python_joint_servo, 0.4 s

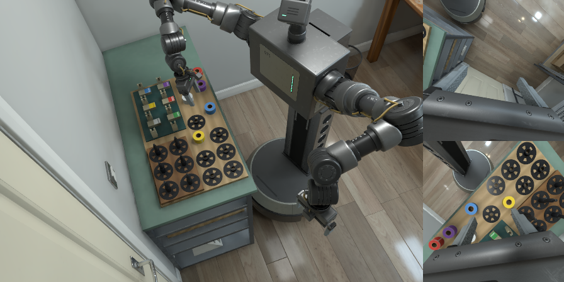R joints 124 51 -125 132 -56 19 -138, 387 -265 244, -9 27 -96, 79 61 9, 76. L joints -21 135 14 107 -63 36 130, 439 490 366, 0 0 -100, 0 100 0, 110. Torso joints 793. Base. Camera 834 691 1500, -24 -48 -84, -79 60 -12
right.servo_j([2.160, 0.893, -2.174, 2.309, -0.986, 0.325, -2.409])
right.gripper.move(0.076)
left.servo_j([-0.361, 2.358, 0.247, 1.862, -1.105, 0.623, 2.262])
left.gripper.move(0.110)
torso.move(0.793)
base.move(0.000, 0.000, 0.000)

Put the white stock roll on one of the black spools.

right.servo_j([2.005, 1.215, -2.142, 2.243, -1.110, 0.252, -2.537])
right.gripper.move(0.071)
left.servo_j([-0.360, 2.359, 0.247, 1.862, -1.106, 0.624, 2.262])
